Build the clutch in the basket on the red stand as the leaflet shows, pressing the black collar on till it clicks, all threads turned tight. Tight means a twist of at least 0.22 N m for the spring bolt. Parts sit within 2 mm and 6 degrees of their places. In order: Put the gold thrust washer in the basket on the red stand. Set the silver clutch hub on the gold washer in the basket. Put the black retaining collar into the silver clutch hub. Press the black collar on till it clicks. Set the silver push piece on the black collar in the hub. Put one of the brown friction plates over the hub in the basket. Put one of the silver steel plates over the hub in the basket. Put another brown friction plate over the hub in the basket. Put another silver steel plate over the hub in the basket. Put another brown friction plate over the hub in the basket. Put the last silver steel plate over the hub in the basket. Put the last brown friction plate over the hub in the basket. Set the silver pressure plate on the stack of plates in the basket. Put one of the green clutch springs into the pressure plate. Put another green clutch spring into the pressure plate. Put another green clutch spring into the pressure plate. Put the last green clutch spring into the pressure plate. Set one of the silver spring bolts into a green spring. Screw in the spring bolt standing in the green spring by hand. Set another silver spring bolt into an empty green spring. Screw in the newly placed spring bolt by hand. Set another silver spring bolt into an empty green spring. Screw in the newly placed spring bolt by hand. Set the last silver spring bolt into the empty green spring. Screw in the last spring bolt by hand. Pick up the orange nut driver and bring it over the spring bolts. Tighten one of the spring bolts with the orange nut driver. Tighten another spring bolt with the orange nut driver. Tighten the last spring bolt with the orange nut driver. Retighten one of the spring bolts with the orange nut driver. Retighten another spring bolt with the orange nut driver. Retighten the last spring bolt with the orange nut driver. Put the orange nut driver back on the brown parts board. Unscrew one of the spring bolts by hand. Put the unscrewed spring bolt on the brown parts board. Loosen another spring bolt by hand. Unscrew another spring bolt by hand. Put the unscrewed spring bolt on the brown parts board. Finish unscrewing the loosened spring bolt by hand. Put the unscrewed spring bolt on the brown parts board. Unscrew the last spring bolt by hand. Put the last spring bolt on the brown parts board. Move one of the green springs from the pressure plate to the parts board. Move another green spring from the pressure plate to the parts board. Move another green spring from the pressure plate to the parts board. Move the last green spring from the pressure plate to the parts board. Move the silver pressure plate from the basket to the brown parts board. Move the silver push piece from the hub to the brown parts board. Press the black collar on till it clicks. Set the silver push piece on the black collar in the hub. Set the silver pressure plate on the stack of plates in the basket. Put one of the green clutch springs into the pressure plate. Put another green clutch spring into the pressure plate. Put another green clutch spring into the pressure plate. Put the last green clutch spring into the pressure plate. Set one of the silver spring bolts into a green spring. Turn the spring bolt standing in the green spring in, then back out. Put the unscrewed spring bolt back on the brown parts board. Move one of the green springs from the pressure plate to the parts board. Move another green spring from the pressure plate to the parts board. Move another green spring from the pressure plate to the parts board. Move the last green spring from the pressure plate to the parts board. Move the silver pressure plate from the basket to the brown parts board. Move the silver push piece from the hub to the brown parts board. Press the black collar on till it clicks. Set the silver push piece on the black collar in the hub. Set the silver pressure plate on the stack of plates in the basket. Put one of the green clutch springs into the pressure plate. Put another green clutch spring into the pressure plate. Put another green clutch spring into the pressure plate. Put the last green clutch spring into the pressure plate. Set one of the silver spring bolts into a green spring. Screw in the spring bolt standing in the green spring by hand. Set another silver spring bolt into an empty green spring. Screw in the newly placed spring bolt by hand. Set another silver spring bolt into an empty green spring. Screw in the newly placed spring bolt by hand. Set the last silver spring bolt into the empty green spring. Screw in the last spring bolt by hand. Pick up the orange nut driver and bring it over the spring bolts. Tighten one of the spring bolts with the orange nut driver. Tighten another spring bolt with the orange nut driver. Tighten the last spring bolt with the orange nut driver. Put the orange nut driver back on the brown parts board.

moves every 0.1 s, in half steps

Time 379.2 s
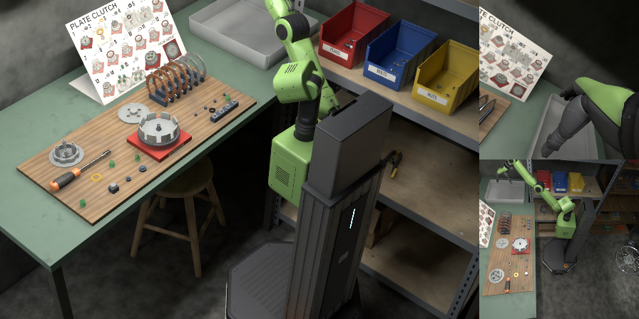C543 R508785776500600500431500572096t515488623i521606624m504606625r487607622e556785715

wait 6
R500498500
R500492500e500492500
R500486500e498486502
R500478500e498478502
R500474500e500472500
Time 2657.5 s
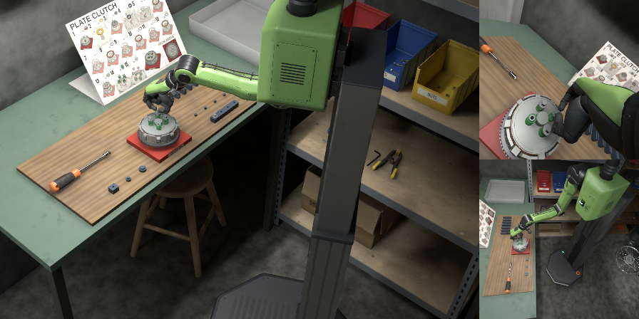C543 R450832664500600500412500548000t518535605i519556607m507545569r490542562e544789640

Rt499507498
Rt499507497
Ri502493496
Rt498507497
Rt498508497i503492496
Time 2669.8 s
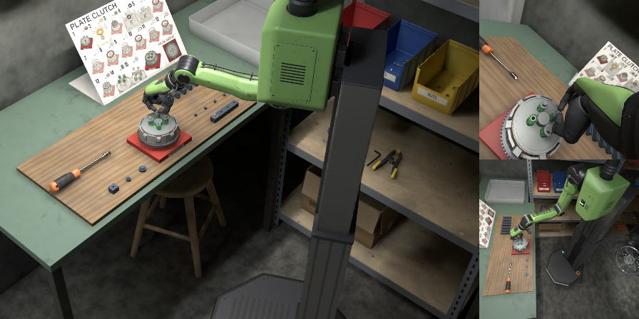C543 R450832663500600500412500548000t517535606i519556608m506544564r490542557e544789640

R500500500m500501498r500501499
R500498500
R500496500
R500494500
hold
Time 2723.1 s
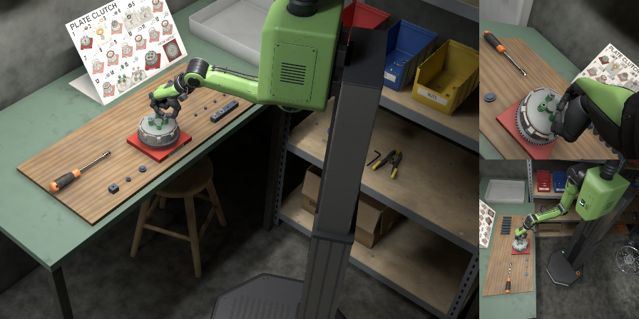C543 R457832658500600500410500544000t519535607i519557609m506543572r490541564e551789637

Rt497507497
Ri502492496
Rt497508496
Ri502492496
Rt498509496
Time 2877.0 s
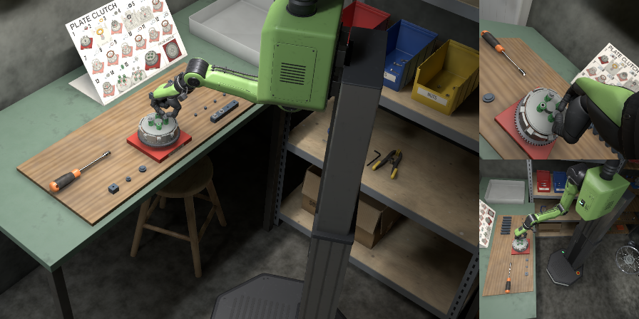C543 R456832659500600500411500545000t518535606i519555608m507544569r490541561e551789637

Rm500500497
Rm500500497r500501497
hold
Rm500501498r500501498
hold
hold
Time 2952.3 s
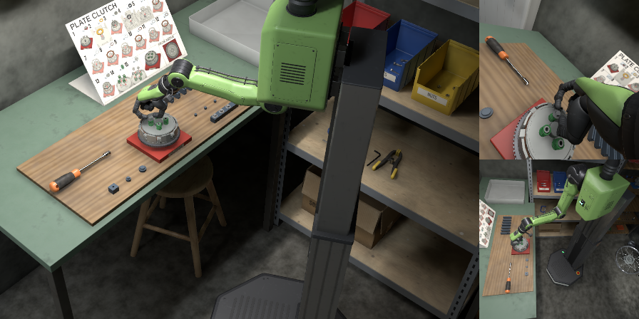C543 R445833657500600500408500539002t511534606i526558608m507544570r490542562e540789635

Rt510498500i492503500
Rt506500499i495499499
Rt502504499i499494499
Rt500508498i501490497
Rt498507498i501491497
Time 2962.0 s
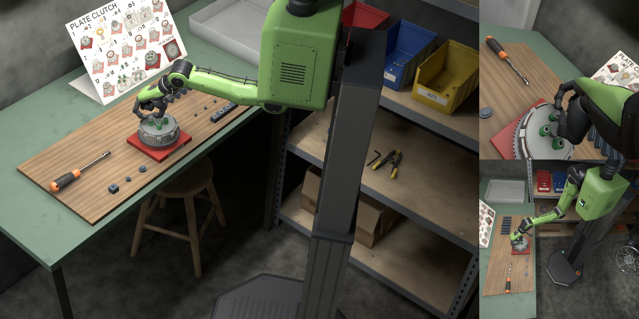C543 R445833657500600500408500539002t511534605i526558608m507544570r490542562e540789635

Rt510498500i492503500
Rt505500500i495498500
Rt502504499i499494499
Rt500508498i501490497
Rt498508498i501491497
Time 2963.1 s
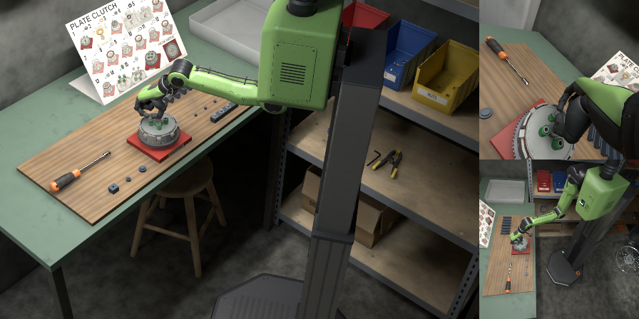C543 R445833657500600500408500539000t516535606i521556609m507544570r490542562e540789635

Rt498509497i502492496
Ri500491496
Rt497502499i502498499
Rt496499499i502501500
Rt495498499i502503500
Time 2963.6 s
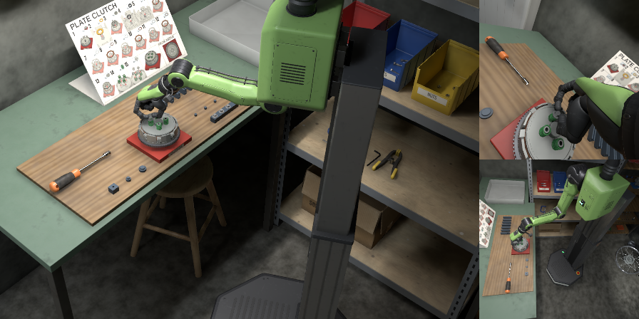C543 R445833657500600500408500539000t510537606i526554608m507544570r490542562e540789635

Rt498497500i502504500
Rt503497500i497505500
Rt509497500i493504500
Rt510498500i491503500
Ri494500500
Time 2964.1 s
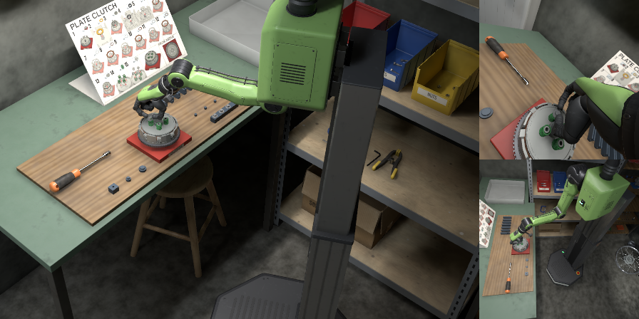C543 R445833657500600500408500539005t518533606i520560608m507544570r490542562e540789635

Rt503503499i498496499
Rt501506498i501492498
Rt500508497i501490497
Rt499507498
Rt498507498i501493497
Rt498507497i502493496
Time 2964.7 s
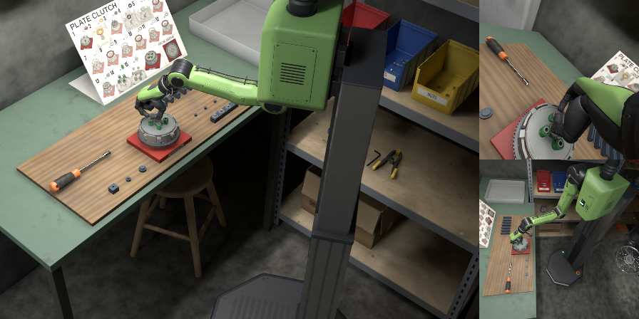C543 R445833657500600500408500539000t519535607i518556609m507544570r490542562e540789635

Rt497508496
Ri503492496
Rt498509496
Rt498509496
Ri499491496
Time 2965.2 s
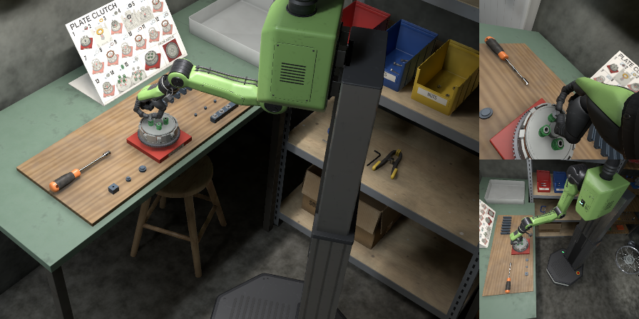C543 R445833657500600500408500539000t513536606i523555608m507544570r490542562e540789635

Rt501509497
Rt498500500i503499500
Rt496499500i504502500
Rt496498499i503503499
Rt501497500i500505500
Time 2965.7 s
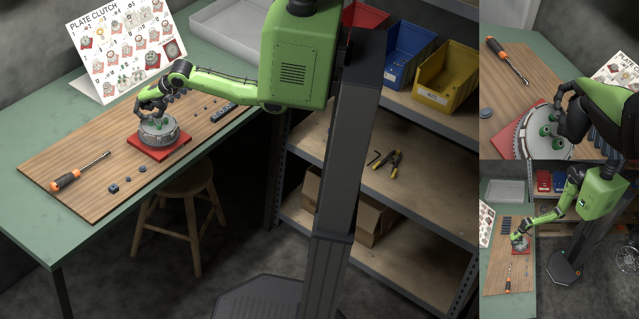C543 R445833657500600500408500539000t509536606i527555608m507544570r490542562e540789635

Rt506497500i494505500
Rt510497500i491504500
Rt509498500i493501500
Rt505501499i496497499
Rt502505498i500493498
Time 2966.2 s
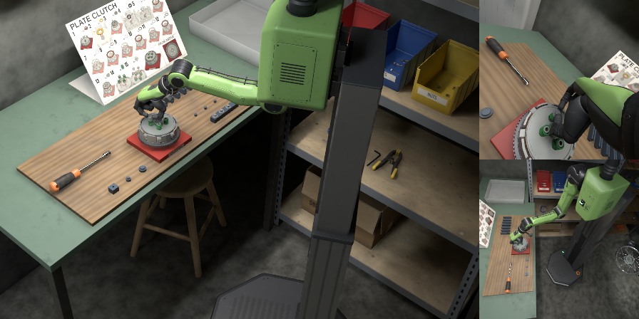C543 R445833657500600500408500539004t519533606i518559608m507544570r490542562e540789635

Rt500508497i501490497
Rt498507498
hold
Rt498507497i502493497
Rt498507497
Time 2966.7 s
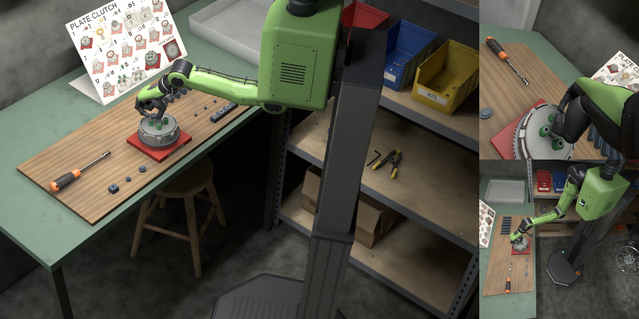C543 R445833657500600500408500539000t518535607i519556608m507544570r490542562e540789635

Rt498508496
Rt498508496i502492496
Rt498509496
Ri501491496
Rt498509497
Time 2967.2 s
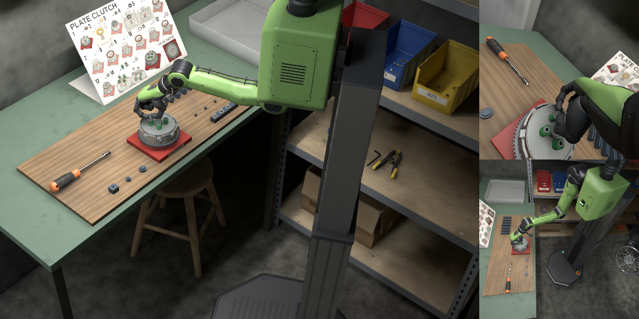C543 R445833657500600500408500539000t514536607i524554609m507544570r490542562e540789634

Rt496502499i502498499
Rt494499499i502501499
Ri503503500
Rt499497500i501504500
Rt505497500i497505500
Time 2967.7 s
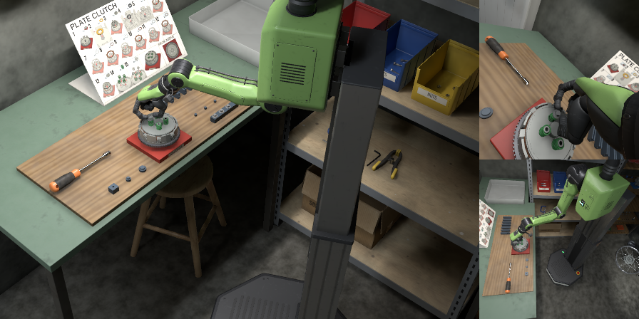C543 R445833657500600500408500539001t509535606i527557608m507544570r490542562e540789635

Rt509497500i492504500
Rt510498500i491503500
Rt507500500i495499500
Rt503503499i499495499
Rt500507498i501491498
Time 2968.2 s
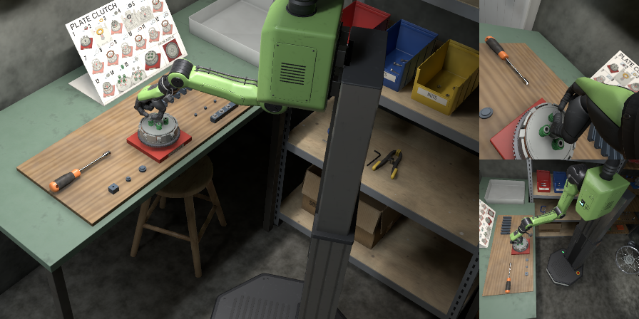C543 R445833657500600500408500539001t520534605i519557608m507544570r490542562e540789635

Rt499508497i501491497
Rt498507498
hold
Rt498507497i502493496
Rt498507496
Rt497508496i503492496
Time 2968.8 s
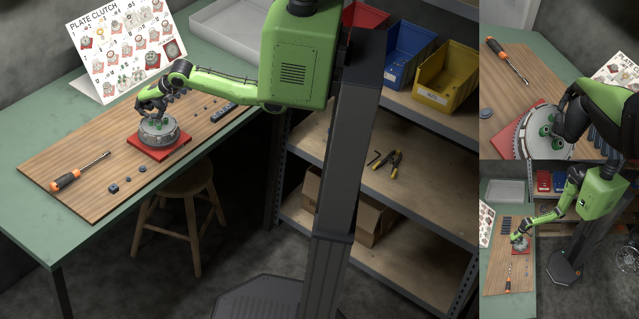C543 R445833657500600500408500539000t517535606i520556608m507544570r490542562e540789635

hold
Rt498509497
Ri500491497
Ri499491496
Rt496500499i503500499
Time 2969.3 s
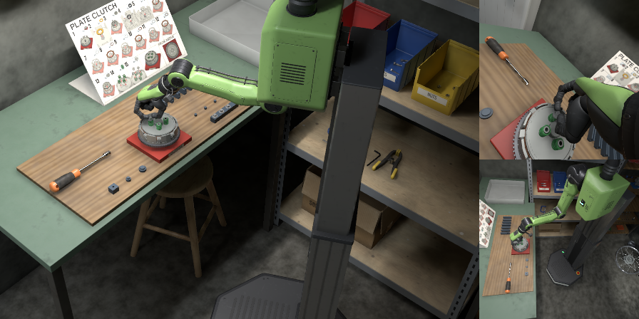C543 R445833657500600500408500539000t513537607i526553609m507544570r490542562e540789635

Rt495499499i502503499
Rt496498499i502504500
Rt502497500i499505501
Rt508497500i494505500
Rt510497500i490504500
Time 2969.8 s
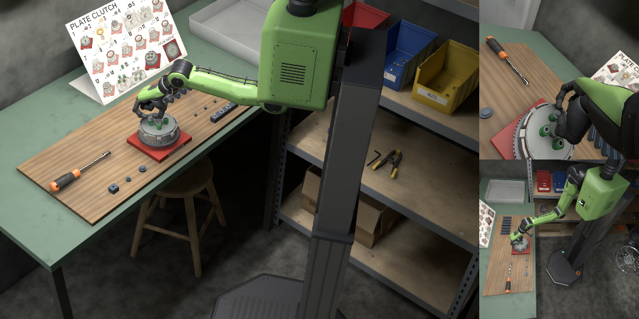C543 R445833657500600500408500539003t514534606i523560608m507544570r490542562e540789635

Rt508499500i493501500
Rt504502499i497496499
Rt501505499i500492498
Rt500508498i502490497
Rt498507498
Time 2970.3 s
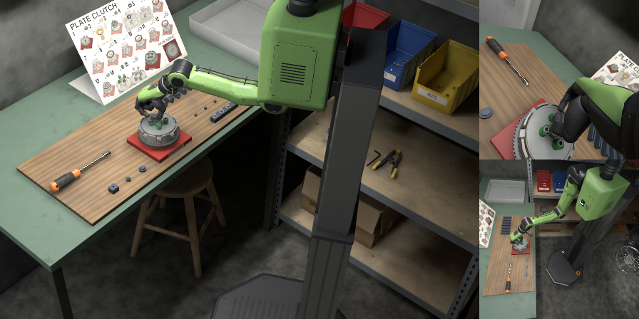C543 R445833657500600500408500539001t520535606i519556608m507544570r490542562e540789635

Ri501493497
hold
Rt498507496i501492496
Rt498508496i503492496
Rt497508496
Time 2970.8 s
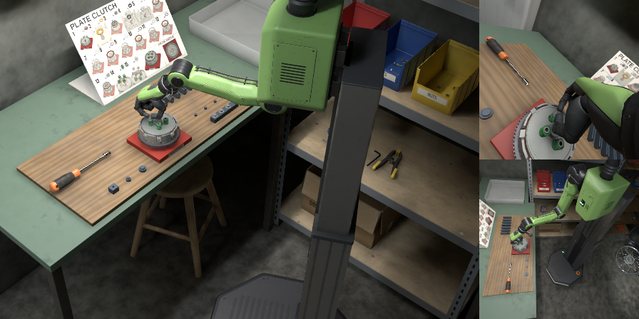C543 R445833657500600500408500539000t516535606i521555609m507544570r490542562e540789635

hold
Rt499508497i500492496
Rt499509497
Rt496501500i502499500
Rt496499500i503502500
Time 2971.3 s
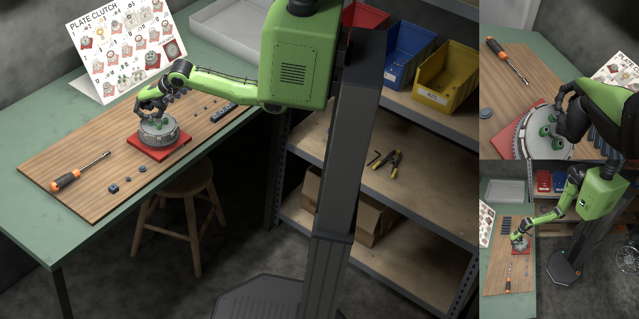C543 R445833657500600500408500539000t511537607i525554608m507544570r490542562e540789635

Rt497498499i503503500
Rt500497499i500505500
Rt505497500i495505500
Rt509497500i492504500
Rt509498500i493502500
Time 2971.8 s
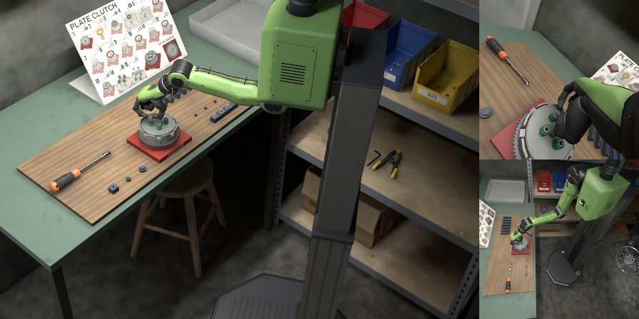C543 R445833657500600500408500539005t516533606i521560608m507544570r490542562e540789635

Rt505501499i496498499
Rt502504499i499493499
Rt500508498i501490497
Rt499507498i502491497
Rt498507498
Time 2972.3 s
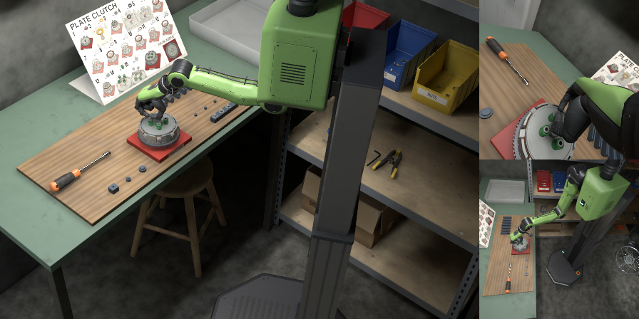C543 R445833657500600500408500539000t519535606i519556608m507544570r490542562e540789635

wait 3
Rt499507496
hold
Ri501492496
Rt499507496
Rt500507497i501493497
Rt499503498i501497498
Rt498500499i501502499
Rt498498499i501504499
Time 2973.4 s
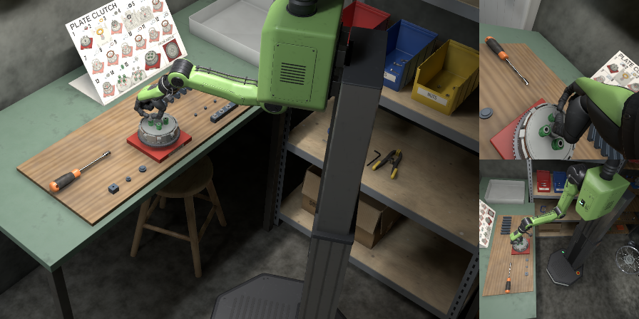C543 R445833657500600500408500539000t516535606i521556608m507544570r490542562e540789635

hold
Rt501497500i500503500
Rt502498500i498501500
hold
Rt499500500i501500500
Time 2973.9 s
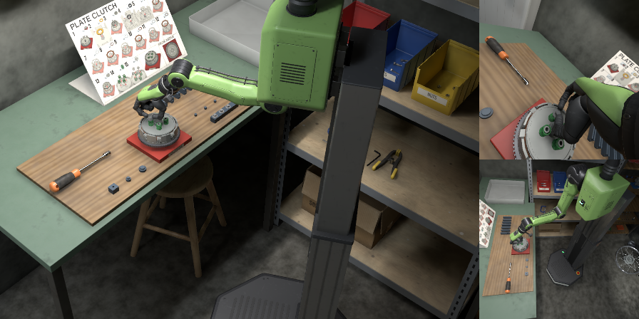C543 R445833657500600500408500539005t517532606i520560608m507544570r490542562e540789635

Rt500500501i500501500m500499503r500499503
Rt501499501i498502500m499499504r500499504
Rt501500500
Rt501500500
Ri499500500m500500501
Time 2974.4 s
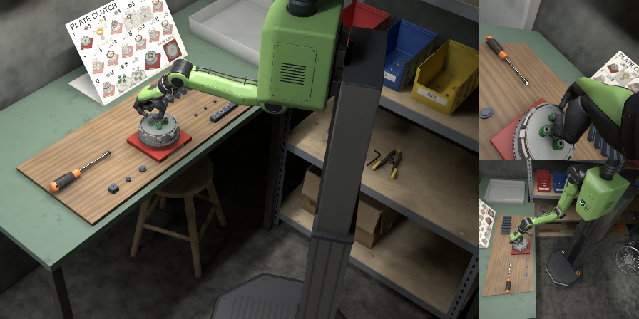C543 R445833657500600500408500539005t518532606i518562608m506543574r490541566e540789635

hold
hold
hold
R500498500
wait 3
Rt500505500i501495500
hold
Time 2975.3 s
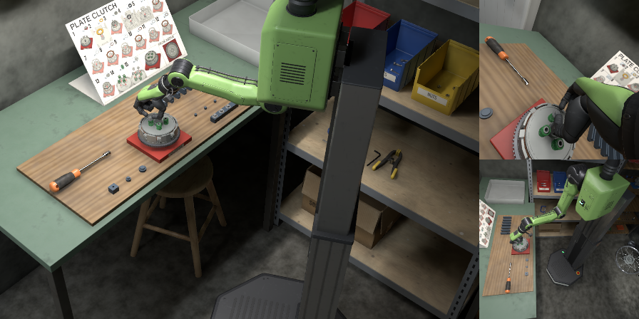C543 R445833657500600500408500539002t518534606i518560608m506543574r490541566e540789635

Ri501495500
Rt500498500i500495500
Ri500495500
R500500500t500498499i500499499
Rt500502499i500498498m500500499r500500499
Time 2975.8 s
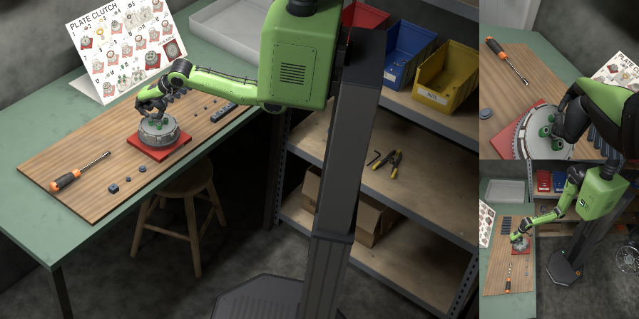C543 R445833657500600500408500539001t518533606i519555608m506543574r490541566e539789635

Rt501505498i501496497m500500497r500500497
hold
Rt500505498i501494497m500500497r500500497
Rm500500497r500500497
Rm500500497
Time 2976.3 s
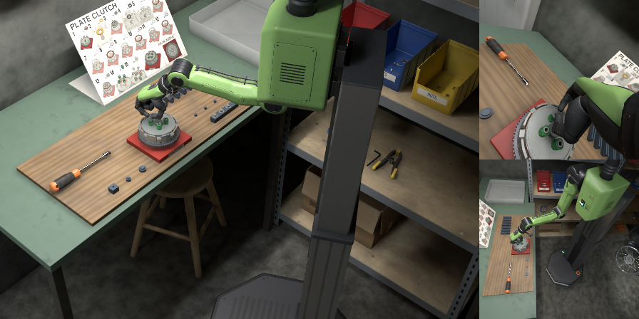C543 R445832657500600500408500539000t518535606i519556608m506543570r490541561e540789635

Rm500500497r500501497
hold
Rm500500497r500501497
hold
Rm500500497r500501498
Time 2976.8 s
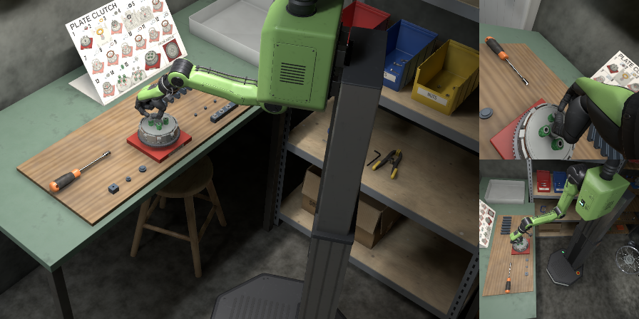C543 R445832657500600500408500539000t518535606i519556608m506544565r490542557e540789635

hold
hold
Rm500501499r500501499
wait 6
Rt501503498i501498498m500500501r500500501
Rt500498500i500504500m500500502r500499502
Ri500505500m500500503
Rt500497500m500500503r500499502
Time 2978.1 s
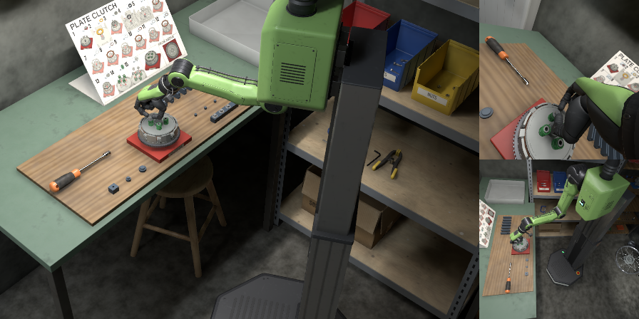C543 R445833657500600500408500539004t518533606i519560608m506544566r490543558e540789635

Rt501498500i499502500r500500502
Rm500500502r500500502
Rt501500500i500499500r500500502
Rt501503499i501496499m500500502
Rt500506498i501492498
Rt500509498i501490498r500500501
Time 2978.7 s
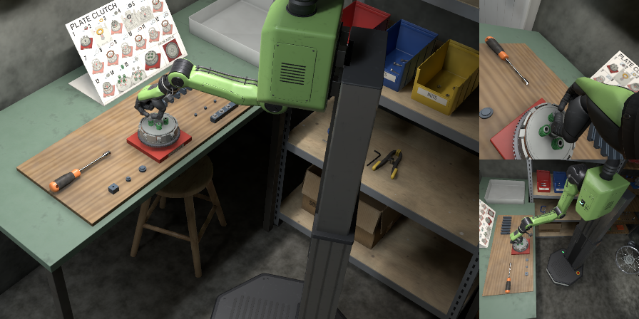C543 R445832657500600500408500539000t519536605i519556607m506544569r490542560e540789635

Rt498507499i501492498
Rm500500501
hold
Rt498501499i501495497
Rt498502499i502495497
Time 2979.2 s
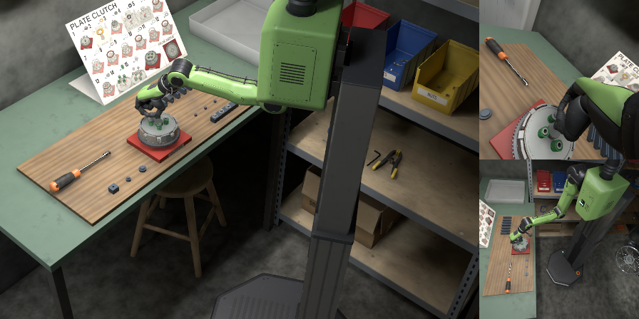C543 R444832657500600500408500539000t517541604i519553607m506544570r490542561e539789635

Rt498502499
Rt498503500i503495498
Ri501494498
Rt498503500
Rt495495502i502501500
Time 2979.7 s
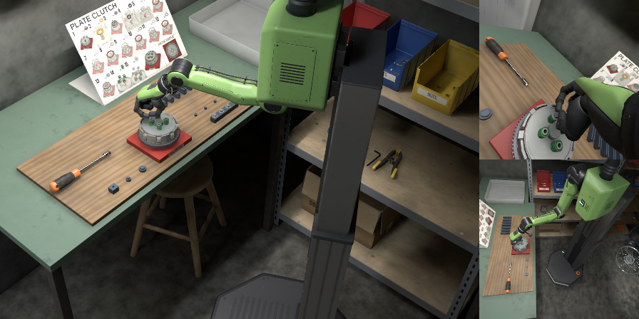C543 R444832657500600500408500539000t513543604i523552608m506544570r490542561e539789635

Rt494492502i504504500
Ri505505500
Rt499494501i501505500r500500501
Rt505496500i496505500
Rt509497500i492504500
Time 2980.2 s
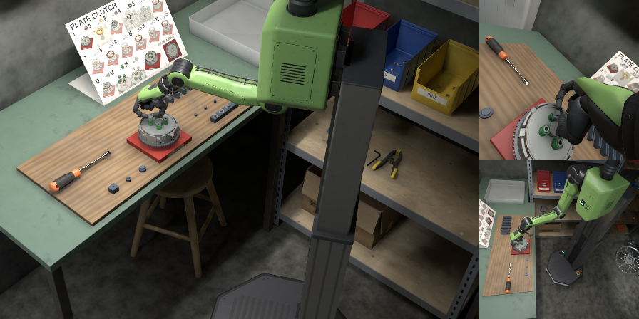C543 R445833657500600500408500539003t512534606i524559608m506544570r490542562e540789635

Rt509498500i492502500
Rt505500500i495498500
Rt502504499i499494499
Rt500508498i501490498
Rt499508498i502491497
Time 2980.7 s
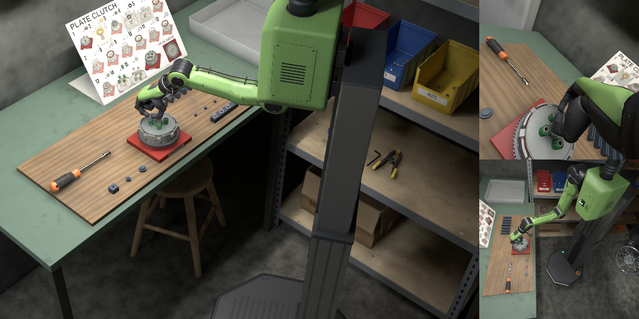C543 R445832657500600500408500539000t518535606i518556609m506544570r490543562e540789635

hold
Rt499506498
Rt499502499
Rt498502499i501495497
Rt498502500
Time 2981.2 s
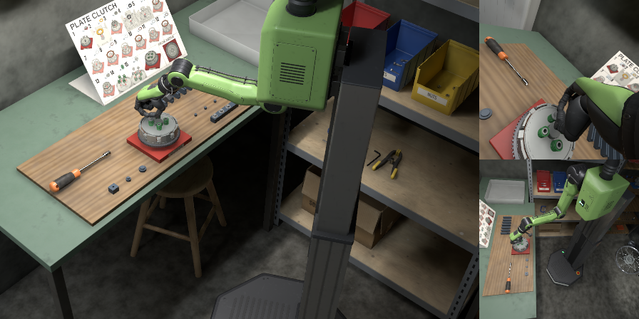C543 R444832657500600500408500539000t516542604i520553607m506544570r490543562e539789635

Rt498502500i502494498
Rt498502500
Rt498503500
Rt496496502i502501500
Rt495493502i503503500
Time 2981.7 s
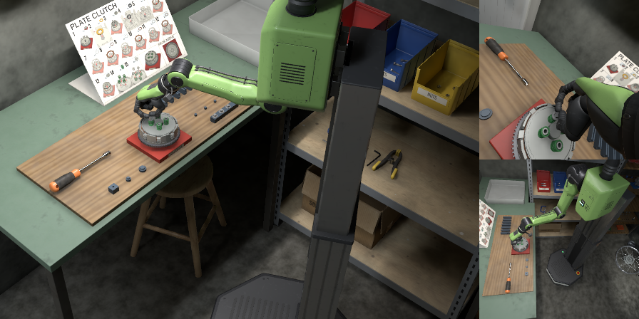C543 R444832657500600500408500539000t512542605i525552608m506544570r490543562e539789635

Rt494492502i504505500
Rt497494501i502504500
Rt502495501i498505500
Rt507497500i493504500
Rt509497500i491503500
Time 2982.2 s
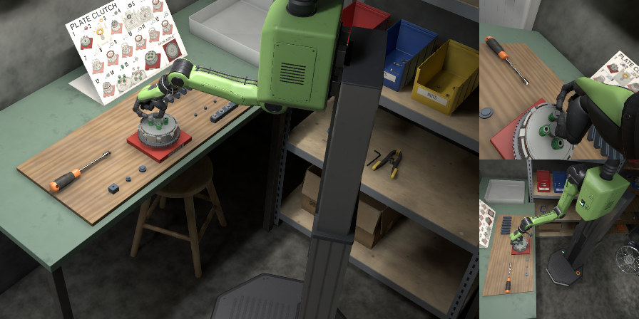C543 R445833657500600500408500539003t513533606i522559608m506544570r490543562e540789635

Rt507499500i494500500
Rt504503499i498496499
Rt502507498i501492498
Rt501509498i502490498
Rt499506498i501492497
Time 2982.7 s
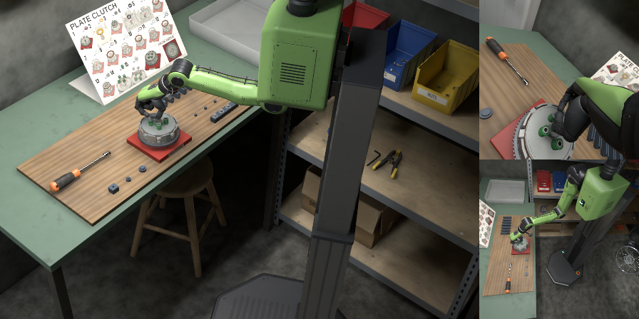C543 R445832657500600500408500539000t519539605i520554608m506544570r490543562e540789635

Rt498505499
Ri501495497
Rt498501500
Rt497502500i502495498
hold
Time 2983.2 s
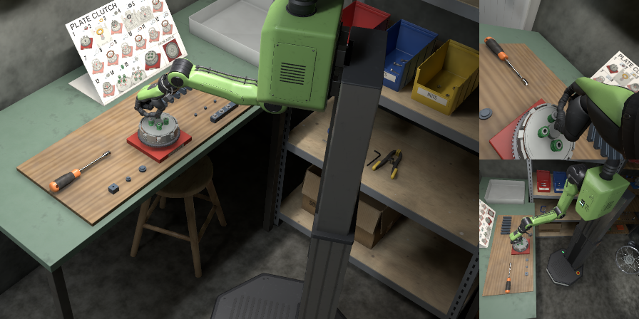C543 R444832657500600500408500539000t516542604i521553608m506544570r490543562e539789635

Rt498503499i502494497
hold
Rt499502499
Rt495494503i502503501
Rt493492503i503505501
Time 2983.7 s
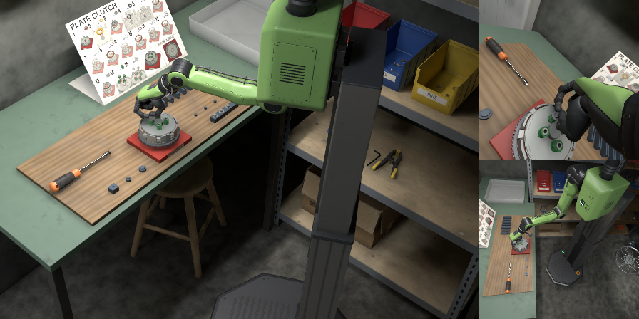C543 R444832657500600500408500539000t512541605i525552608m506544570r490543562e539789635

Rt495492502i504506501
Rt500494501i500505500
Rt506496500i495505500
Rt509497500i491504500
Rt508498500i492501500
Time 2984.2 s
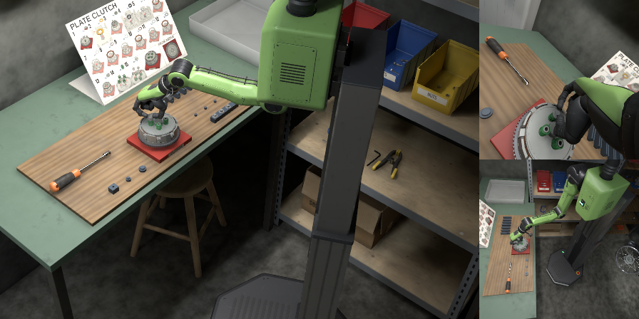C543 R445833657500600500408500539004t516533606i521560608m506544570r490543562e540789635

Rt505501499i496497499
Rt502505499i500493498
Rt501508498i502490498
Rt499507499i502492498
Rt498506498i501492497
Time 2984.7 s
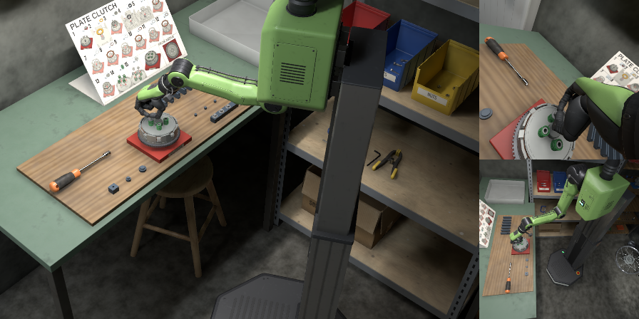C543 R444832657500600500408500539000t518540604i520553608m506544570r490543562e540789635

Rt498503499
Rt498502499i501495497
hold
Rt498502500i502495498
Rt498502500
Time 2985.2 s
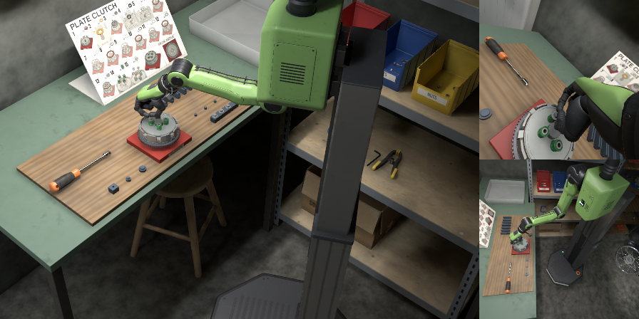C543 R444832657500600500408500539000t516542604i521553608m506544570r490543562e539789635

Rt498503500
Ri500494497
Rt496495502i503501500
Rt494493502i505503500
Rt494492502i504505501
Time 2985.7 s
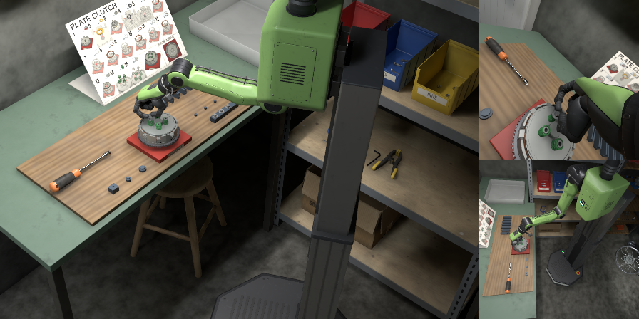C543 R445832657500600500408500539000t510539605i526554608m506544570r490543562e540789635

Rt498494501i502504500
Rt504496500i497505500
Rt508497500i492504500
Rt509498500i491503500
Rt506500500i495499500
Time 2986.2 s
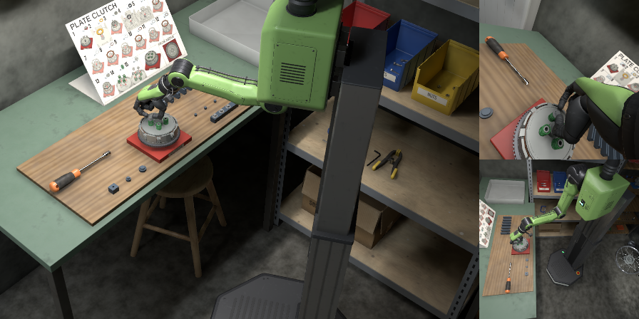C543 R445833657500600500408500539004t517533606i519560608m506544570r490543562e540789635

Rt503503499i499495499
Rt501507498i501491497
Rt500508498i501491497
Rt498506498
hold
